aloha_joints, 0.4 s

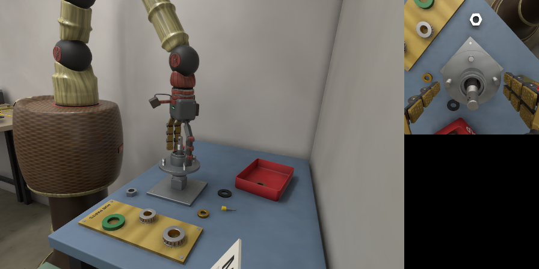R joints 33 17 35 94 0 34 -56, 480 -291 117, -1 1 -100, -39 92 1, 124. Torso joints 288. Base. Camera 522 -939 378, 3 96 -28, 100 -2 6
[0.578, 0.298, 0.616, 1.636, 0.003, 0.599, -0.981, 0.94, 0.288, 0.000, 0.000, 0.000]

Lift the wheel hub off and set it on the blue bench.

[0.577, 0.312, 0.627, 1.633, 0.003, 0.571, -0.980, 0.94, 0.288, 0.000, 0.000, 0.000]
